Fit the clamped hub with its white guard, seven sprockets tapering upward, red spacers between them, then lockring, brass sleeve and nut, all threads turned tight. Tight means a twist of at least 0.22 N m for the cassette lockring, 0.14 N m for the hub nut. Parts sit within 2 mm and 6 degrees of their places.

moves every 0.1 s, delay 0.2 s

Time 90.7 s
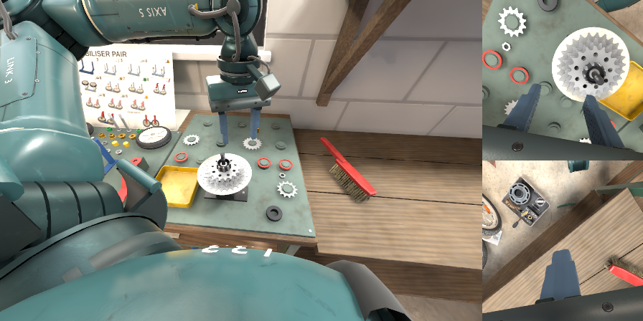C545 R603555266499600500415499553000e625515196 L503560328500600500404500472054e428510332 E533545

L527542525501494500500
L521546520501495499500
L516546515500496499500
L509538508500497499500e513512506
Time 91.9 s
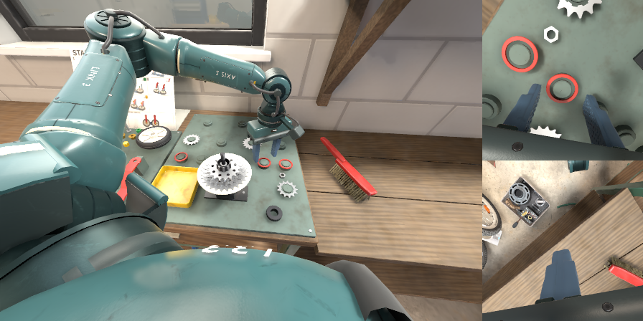C545 R603555267499600500415499553000e625515196 L520592345500600500408500460054e447518341 E533545

L500512500
L500509500
hold
hold
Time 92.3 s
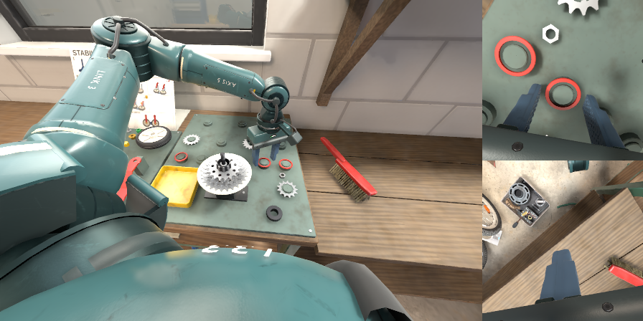C545 R603555266499600500415499553000e625515196 L520597345500600500408500460054e448520342 E533545

L500500500500500500478
hold
hold
hold
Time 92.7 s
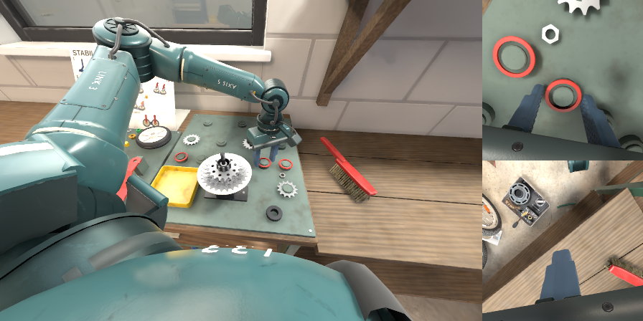C545 R603555266499600500415499553000e625515196 L520597345500600500408500460044e448521342 E533545

hold
L500497500
L499492499
L497483498
L495475496
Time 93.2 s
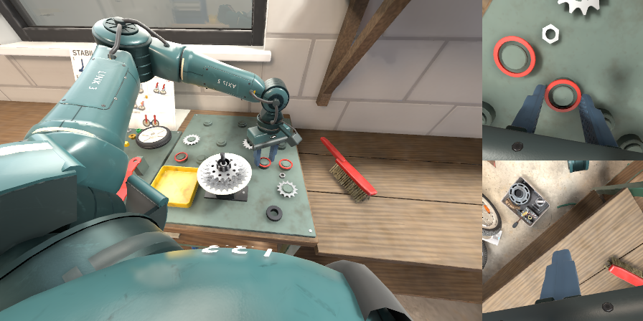C545 R603555266499600500415499553000e625515196 L520596345500600500408500460043e448521342 E533545

L491464491
L486457486
L481455482e478481488
L478457480e476482487
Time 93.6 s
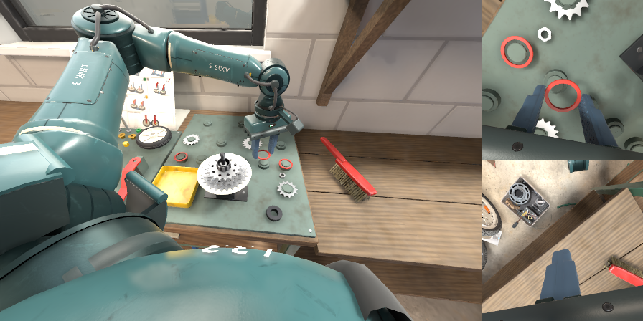C545 R603555266499600500415499553000e625515196 L517584342501600500409500460043e444517340 E533545

L475459477
L472462474
L470467471
L468472470
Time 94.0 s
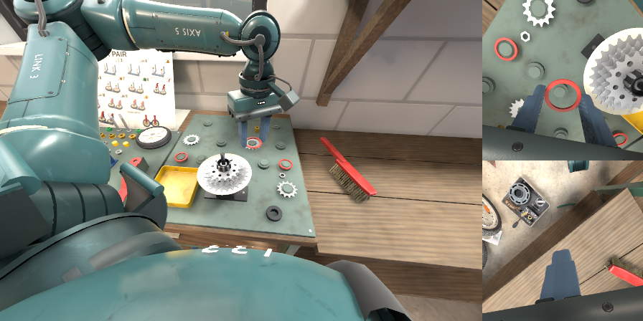C545 R603555267499600500415499553000e625515196 L508566333501600500408501460043e434510335 E533545

L470483472e474499486
L474493476
L482504484
L490510491
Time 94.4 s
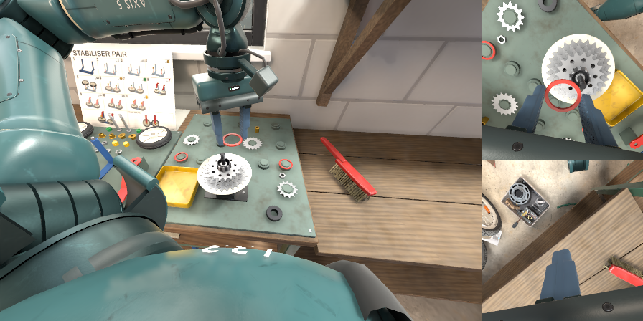C545 R603555267499600500415499553000e625515196 L495557321501600500408501460043e422509329 E533545

L497509496
hold
hold
hold
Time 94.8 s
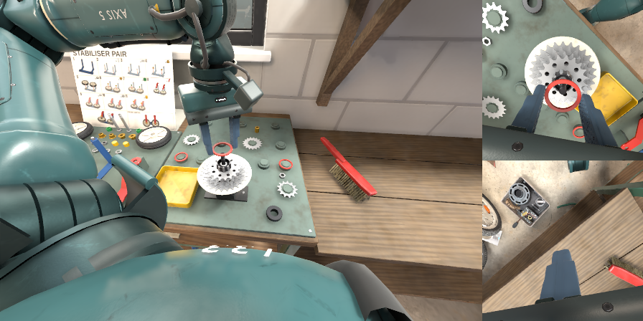C545 R603555266499600500415499553000e625515196 L492559318500600500409500460043e417512327 E533545

L499507501
L499513501
L500517500
L501518500
L500516500
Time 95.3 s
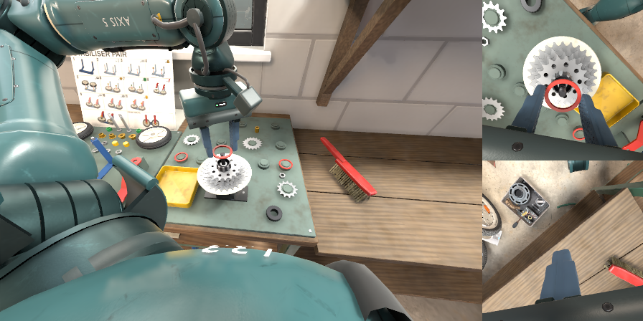C545 R603555266499600500415499553000e625515196 L491562318500600500408500460043e417513328 E533545

L500511500
L500505500
hold
hold
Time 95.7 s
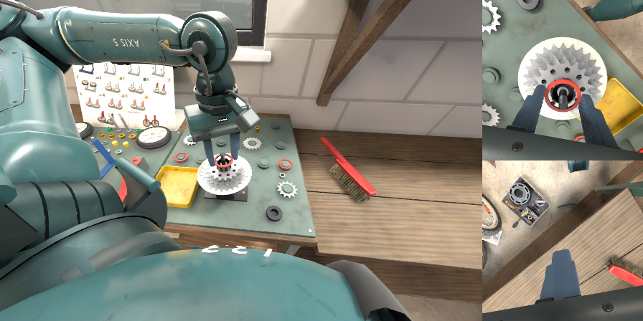C545 R603555266499600500415499553000e625515196 L492568318500600500408500460043e417515329 E533545

hold
L500501500
L499502501
L499503500
L500503500
L500504500
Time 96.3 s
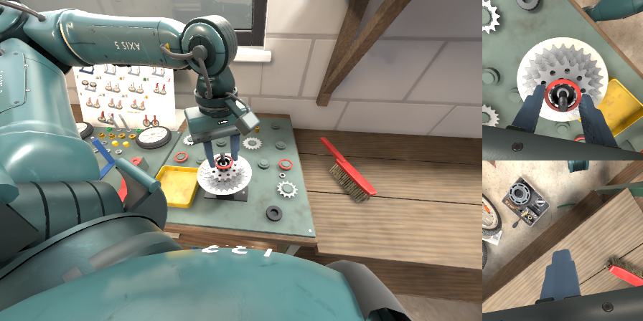C545 R603555266499600500415499553000e625515196 L491569318500600500408500460043e417516329 E533545

L500505500
L500506500
L500506500
L500506500
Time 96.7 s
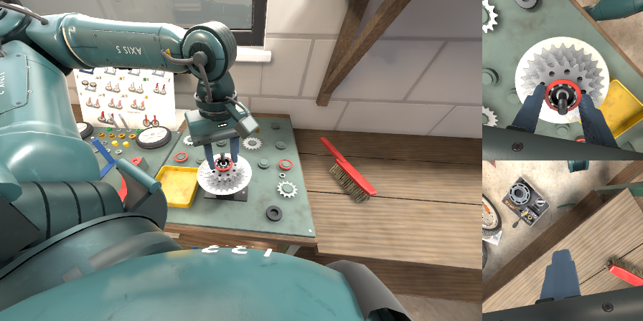C545 R603555266499600500415499553000e625515196 L491571318500600500408500460043e417516329 E533545

L500504500
L500502500
hold
hold
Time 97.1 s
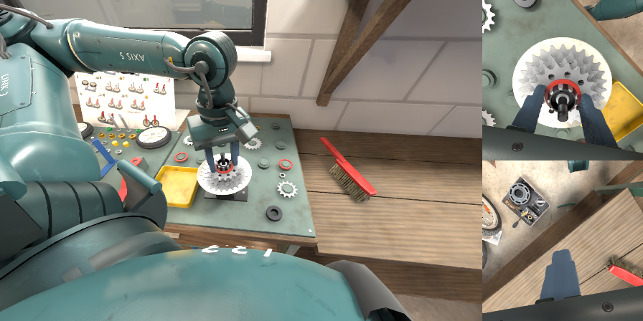C545 R603555266499600500415499553000e625515196 L491573318500600500409500460043e417517330 E533545

L500500500500500500510
L500500500500500500508
L500499500
L500495500500500500530
L500486500e500492496
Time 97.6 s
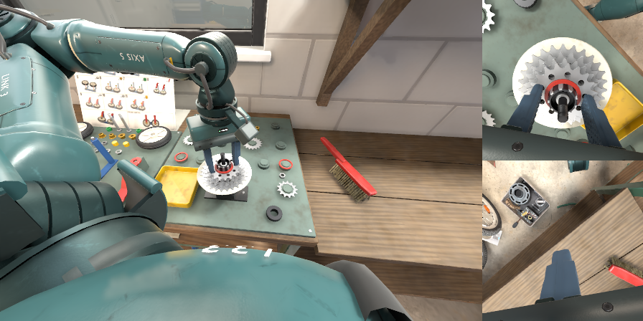C545 R603555266499600500415499553000e625515196 L491573318500600500409500460052e417517330 E533545

L500477500
L501471501
L501471504
L504480512
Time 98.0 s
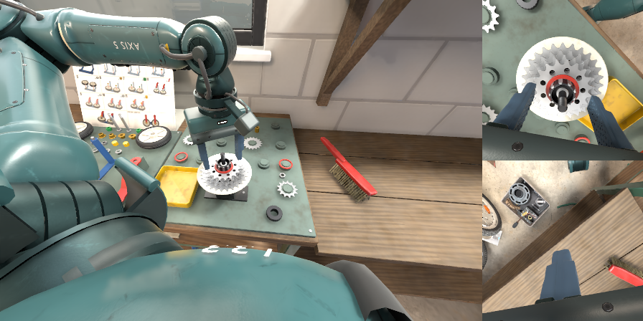C545 R603555266499600500415499553000e625515196 L491568318500600500409500460071e417515329 E533545

L508491522
L513503534e511498506
L516513542e514501509
L516520545e516504511
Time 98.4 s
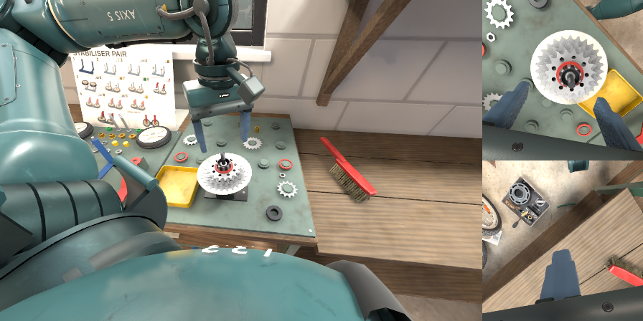C545 R603555267499600500415499553000e625515196 L493559323500600500409500460082e418512329 E533545

L516525546e517505511
L516528545e519507512
L516530543
L515532541501500500500
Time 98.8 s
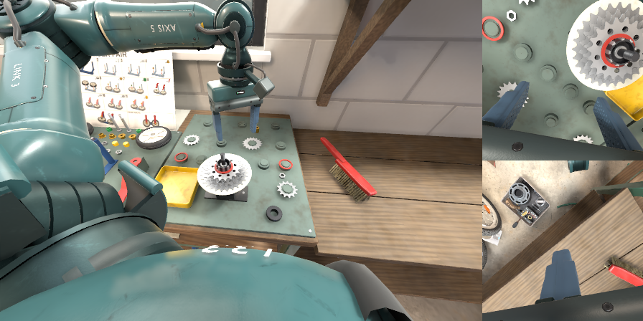C545 R603555267499600500415499553000e625515196 L500566341500600499409500460082e425514333 E533545

L514534540
L513535537
L512534533
L508528523
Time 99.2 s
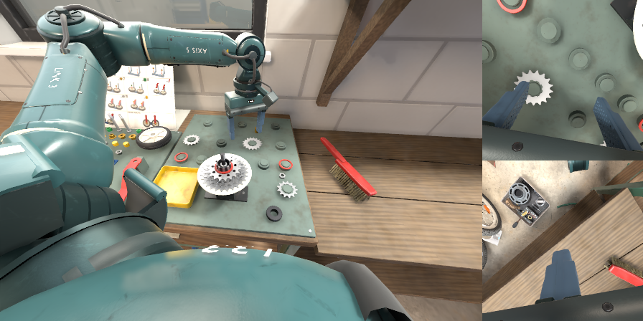C545 R603555266499600500415499553000e625515196 L506580359500600499409499460082e434518338 E533545

L505520514
L502511506
hold
hold
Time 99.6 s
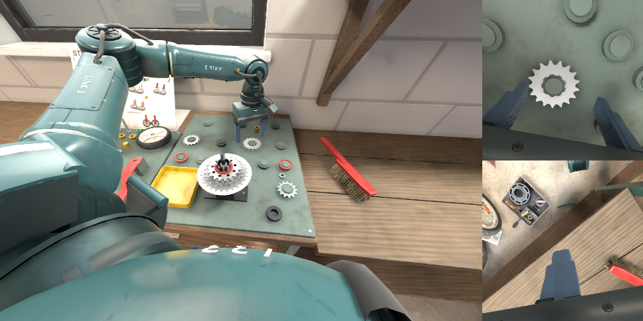C545 R603555266499600500415499553000e625515196 L509591369500600500409500460082e441523342 E533545

hold
L504504501
L508510502e511500502
L507514502
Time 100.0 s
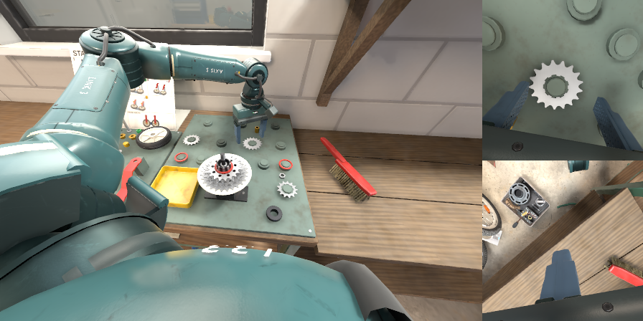C545 R603555266499600500415499553000e625515196 L510592369500600500409500460082e441524342 E533545

L503514501
L500510500
hold
hold
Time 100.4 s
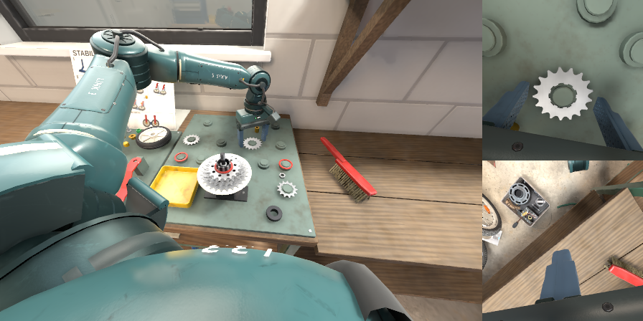C545 R603555266499600500415499553000e625515196 L512598370500600500409500460082e444525343 E533545

L500499500500500500478
hold
hold
L500500500
hold
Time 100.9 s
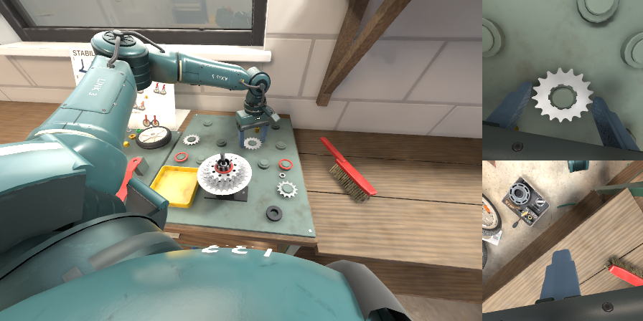C545 R603555266499600500415499553000e625515196 L512598370500600500409500460072e444525343 E533545

L500497500
L500492499
L498483496
L496475492
